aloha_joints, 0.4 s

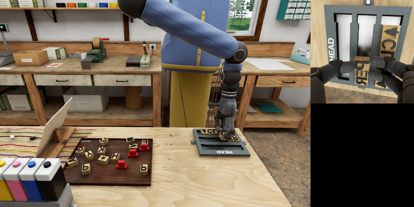R joints 98 -2 -114 106 -65 -6 3, 596 211 49, 12 3 -99, -96 -24 -13, 26, tips 0 -25 159, 15 23 160, -15 23 160. Torso joints 722. Base. Camera 1360 93 554, -87 -23 -44, -25 97 0
[1.710, -0.042, -1.990, 1.846, -1.132, -0.111, 0.047, 0.17, 0.000, -0.025, 0.159, 0.015, 0.023, 0.160, -0.015, 0.023, 0.160, 0.722, 0.000, 0.000, 0.000]

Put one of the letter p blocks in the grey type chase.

[1.698, -0.046, -1.998, 1.836, -1.128, -0.115, 0.038, 0.07, 0.000, -0.019, 0.156, 0.015, 0.018, 0.158, -0.015, 0.018, 0.158, 0.722, 0.000, 0.000, 0.000]
